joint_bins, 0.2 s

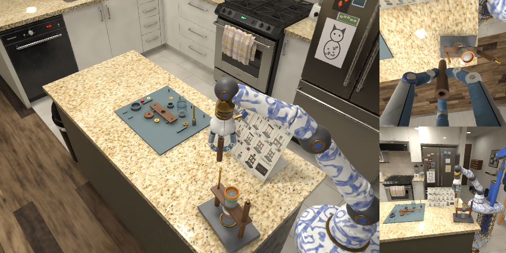R joints -18 38 27 35 -16 109 -103, 525 247 367, -1 1 -100, -74 68 1, 16, tips 0 -16 146, 14 7 146, -14 7 146. Torso joints 590. Base. Camera 51 837 1163, 54 -50 -68, -68 -73 0

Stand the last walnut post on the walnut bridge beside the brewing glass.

124 132 128 121 126 131 128 1 128 128 128 129 128 129 128 128 128 128 128 128 128
